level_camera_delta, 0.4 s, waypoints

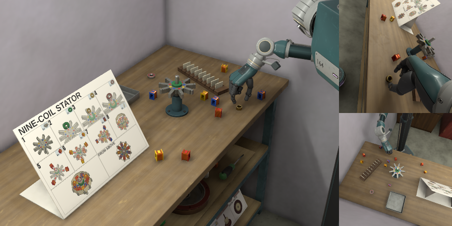R 264 1013 1615, 0 100 0, -92 0 -39, 22, tips 15 21 124, 15 72 125, 6 43 74, -10 40 67, -22 39 59. Base. Camera 1858, -1 55 83, 100 1 0

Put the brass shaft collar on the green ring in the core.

R500509499500500500501t500500500i500500500m500500500r500500500l500500500 B500500500
